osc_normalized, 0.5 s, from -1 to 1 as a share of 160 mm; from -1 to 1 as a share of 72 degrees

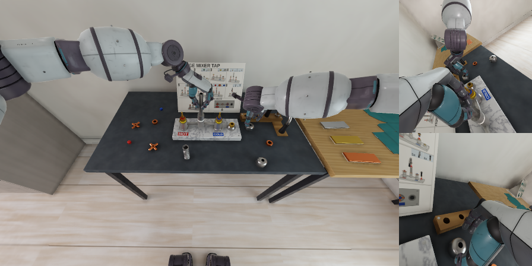R 739 -291 852, 1 -1 -100, 63 -77 2, 60, tips 21 18 153, 34 98 154, 9 99 155. L 718 6 982, 1 0 -100, -4 100 0, 5, tips 23 -45 153, 33 -68 154, 8 -73 153. Base. Head 1 52. Camera 202 3 1407, 62 1 -78, 2 -100 0

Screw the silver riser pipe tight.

[0.000, 0.000, 0.000, 0.000, 0.000, 0.000, 0.00, 0.000, 0.000, 0.000, 0.000, 0.000, 0.000, 0.000, 0.000, 0.000, -0.002, 0.001, -0.003, 0.000, -0.007, -0.720, 1.00, 0.000, 0.000, 0.000, 0.000, 0.000, 0.000, 0.000, 0.000, 0.000, 0.000, 0.000, 0.000, 0.000, 0.000]
